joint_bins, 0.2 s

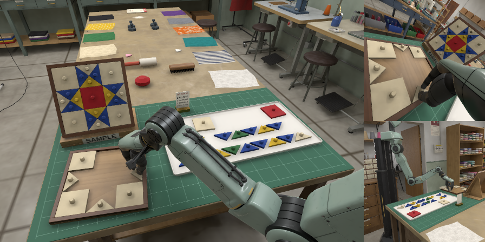R joints -11 15 103 -6 -82 9, 657 110 33, 0 0 -100, 100 2 0, 1, tips 20 42 148, 22 70 150, 8 54 76, -13 51 67. Torso joints 653. Base. Camera 245 339 583, 53 -57 -63, -73 -69 0

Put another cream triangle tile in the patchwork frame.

128 128 128 128 128 128 0 127 120 130 126 135 130 128 128 128 128 128 128 128 128 128 128
